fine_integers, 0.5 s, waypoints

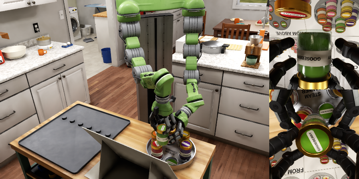R 628 -144 210, -1 0 -100, 80 60 0, 44, tips 19 -29 146, 18 31 146, -18 26 146, -18 -24 145. L 619 -129 159, 50 -80 -34, 85 53 0, 61, tips 19 39 146, 18 -38 146, -18 -38 146, -18 40 147. Base. Camera 1492 -384 883, -88 12 -46, 16 99 -5
62846,-14430,20969,-14066,-28037,50,4398,1867,-2910,14633,1842,3088,14598,-1842,2558,14558,-1842,-2399,14528,61889,-12944,15923,9607,17310,-6670,6107,1905,3919,14627,1842,-3789,14585,-1842,-3773,14575,-1842,3977,14720,0,0,0

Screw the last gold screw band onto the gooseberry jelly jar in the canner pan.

65321,-10483,18318,-12796,-28684,35,2858,1730,471,13144,2542,-1450,12339,-1142,-1244,12756,-1192,1221,12745,58857,-2045,15945,8556,17709,-6006,6777,1806,4162,14628,1842,-4189,14685,-1842,-4173,14675,-1842,4233,14634,-5,-4,0
